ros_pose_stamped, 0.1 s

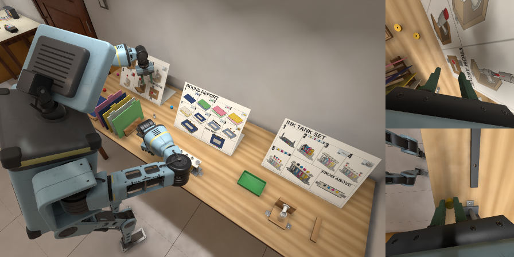R 379 -13 67, 1 -1 -100, 87 49 0, 19. L 592 448 164, 0 0 -100, 97 -25 0, 43. Base. Camera 203 -656 1037, 36 52 -77, 82 -57 -1
right_pose: {position: {x: 0.3792, y: -0.0133, z: 0.0671}, orientation: {x: 0.507, y: 0.862, z: 0.000, w: 0.005}}
right_gripper: {position: 0.0193}
left_pose: {position: {x: 0.5919, y: 0.4475, z: 0.1644}, orientation: {x: 0.790, y: 0.613, z: 0.000, w: 0.001}}
left_gripper: {position: 0.0434}
base: {forward: 0.0000, left: 0.0000, turn_left: 0.000}

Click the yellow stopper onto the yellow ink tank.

right_pose: {position: {x: 0.4095, y: -0.0521, z: 0.1081}, orientation: {x: 0.581, y: 0.814, z: -0.001, w: 0.005}}
right_gripper: {position: 0.0068}
left_pose: {position: {x: 0.5923, y: 0.4471, z: 0.1654}, orientation: {x: 0.790, y: 0.613, z: 0.001, w: 0.002}}
base: {forward: 0.0001, left: 0.0001, turn_left: 0.000}
